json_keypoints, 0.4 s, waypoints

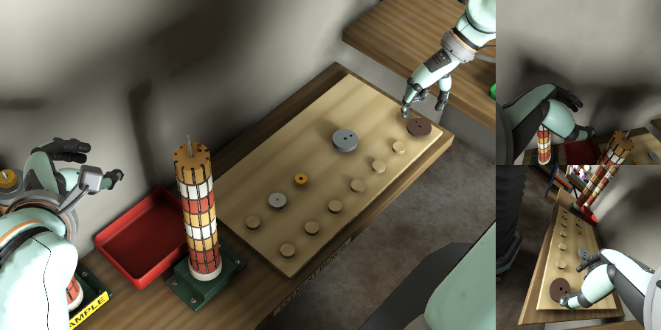R 385 -410 68, -9 6 -99, 50 87 0, 34, tips 13 7 105, 13 71 106, 5 37 62. L 469 180 381, 8 -81 -58, -100 -9 -1, 40, tips 13 -13 104, 18 -65 105, 4 -66 105. Base. Camera 32 378 949, 44 -43 -79, -71 -70 -2
{"right": {"points": [395.3, -417.0, 187.7, 371.5, -433.6, 68.2, 398.5, -387.1, 68.5], "thumb": [12.7, 7.4, 104.7], "index": [12.9, 71.1, 105.6], "middle": [5.5, 36.5, 61.8]}, "left": {"points": [459.6, 277.4, 449.7, 439.4, 176.9, 380.4, 498.9, 182.4, 380.9], "thumb": [12.8, -13.2, 104.4], "index": [17.7, -65.0, 105.1], "middle": [3.5, -66.0, 104.8]}, "base": [0.0, 0.0, 0.000]}

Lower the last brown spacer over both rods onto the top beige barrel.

{"right": {"points": [394.7, -415.8, 144.5, 370.8, -432.4, 25.0, 397.8, -385.9, 25.2], "thumb": [12.6, 6.9, 104.7], "index": [13.0, 70.9, 105.6], "middle": [5.5, 36.6, 61.9]}, "left": {"points": [459.6, 277.5, 449.7, 439.1, 177.0, 380.5, 499.1, 182.5, 380.9], "thumb": [12.3, -12.6, 103.9], "index": [17.7, -65.3, 105.1], "middle": [3.5, -66.2, 104.8]}, "base": [-0.1, 0.1, 0.000]}
